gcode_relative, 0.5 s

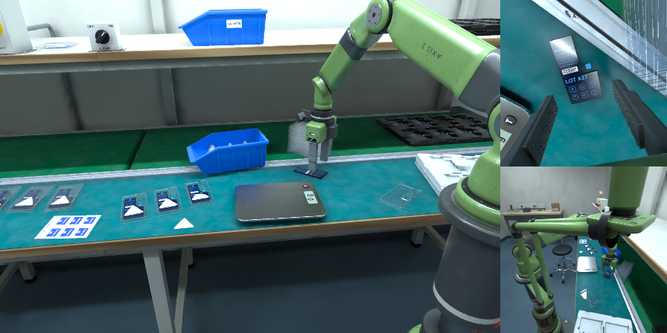R 442 -252 36, 0 0 -100, 6 -100 0, 70. Camera 23 581 490, 57 -69 -45, -78 -63 -2

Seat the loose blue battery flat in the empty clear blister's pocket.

G91 G1 X2.8 Y0.4 Z-12.1
